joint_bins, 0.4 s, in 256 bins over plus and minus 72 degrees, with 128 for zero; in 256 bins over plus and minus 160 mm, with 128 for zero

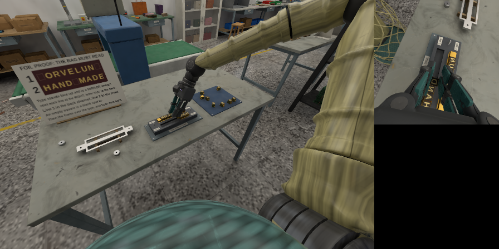R joints 140 42 30 115 -29 -46 -77, 645 -164 84, -10 48 -87, 98 20 0, 19. Torso joints 511. Base. Camera 126 -29 541, 65 -25 -72, -36 -93 0

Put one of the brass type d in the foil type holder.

127 128 128 128 127 130 128 1 128 128 128 128
